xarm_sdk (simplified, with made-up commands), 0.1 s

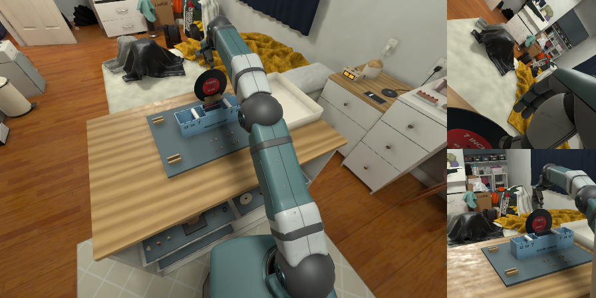R 832 200 216, 22 -5 -97, 91 37 19, 38, tips 15 18 124, 21 70 125, 4 71 125. Base. Camera 15 170 628, 62 -3 -78, -4 -100 0
arm.set_servo_cartesian([831.8, 199.6, 216.1, 169.0, 7.6, 110.6])
arm.set_gripper_position(332)
arm.move_thumb(15.3, 17.9, 124.3)
arm.move_index(20.8, 69.8, 124.9)
arm.move_middle(4.3, 71.0, 125.1)
base.move(0.0, 0.0, 0.0)

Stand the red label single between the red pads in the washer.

arm.set_servo_cartesian([832.4, 200.0, 216.4, 168.8, 7.7, 110.5])
arm.set_gripper_position(298)
arm.move_thumb(15.3, 19.9, 124.3)
arm.move_index(20.8, 69.4, 125.2)
arm.move_middle(4.3, 69.0, 125.1)
